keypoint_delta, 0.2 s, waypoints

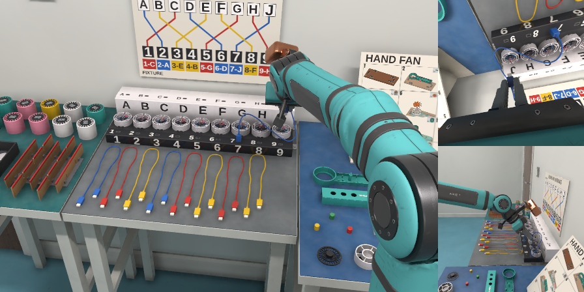R 179 658 1070, 8 76 64, -99 1 12, 13. Base. Camera 1607, 0 59 81, 100 0 0

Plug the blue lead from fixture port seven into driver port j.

R502522534493463535519463532 B500500500
